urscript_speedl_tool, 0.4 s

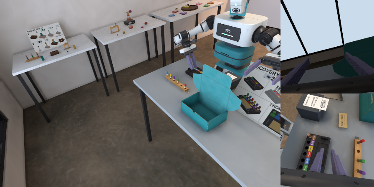R 320 775 1254, 24 89 -38, -85 1 -53, 26. L 517 566 752, -83 23 -51, -49 12 86, 128. Base. Camera 875, -8 61 78, 99 14 0

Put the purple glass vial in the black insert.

speedl(in_tool([-0.076, 0.212, -0.045, -0.03, 0.00, 0.07]), a=5) # right
rq_move(204) # right
speedl(in_tool([0.000, 0.000, 0.000, 0.00, 0.00, 0.00]), a=5) # left
rq_move(0) # left
set_base([0.000, 0.000, 0.000])
